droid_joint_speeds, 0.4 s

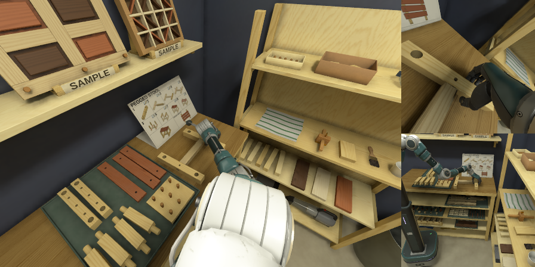R joints -2 36 41 65 -2 -65 57, 288 -727 892, 3 -1 -100, -12 -99 0, 46, tips 15 15 124, 20 77 125, 4 77 125, -13 76 121, -28 78 109. Torso joints 879. Base. Head -68 44. Camera 82 -83 1604, 27 -67 -70, -93 -38 0

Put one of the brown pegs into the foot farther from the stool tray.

[-0.03, 0.01, 0.03, 0.13, 0.03, -0.11, -0.03, 0.55, 0.000, 0.002, 0.000, 0.000, 0.000, 0.000, 0.000, -0.004, 0.001, 0.000, -0.003, 0.000, 0.003, -0.001, 0.000, 0.000, 0.000, 0.000, 0.000, 0.00, 0.00]
